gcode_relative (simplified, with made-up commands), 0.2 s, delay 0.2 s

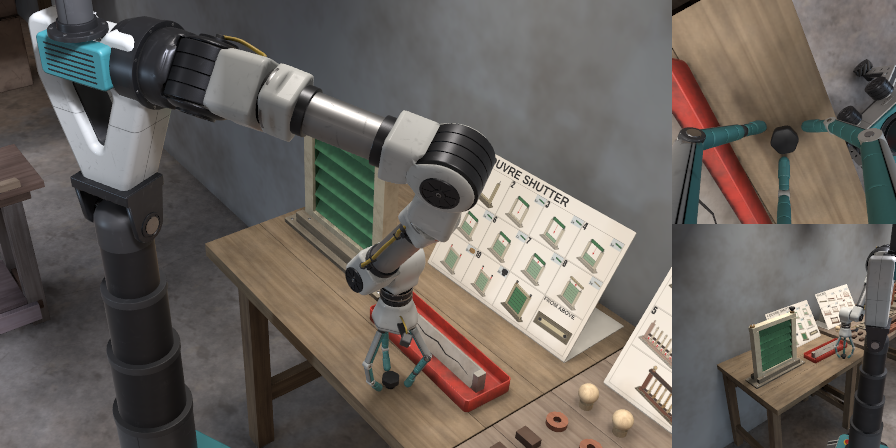R 219 -442 23, 0 0 -100, -20 98 0, 52, tips 0 -32 199, 28 16 199, -28 16 200. Base. Camera -870 -965 1206, 71 42 -56, 52 -86 0

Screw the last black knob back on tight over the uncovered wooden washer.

G91 G1 X0.1 Y0.1 Z-0.3 A0.0 B0.0 C0.0 S40.2
M100 (thumb) 0.0 8.1 0.0
M100 (index) -7.2 -4.0 0.0
M100 (middle) 7.2 -4.0 0.0
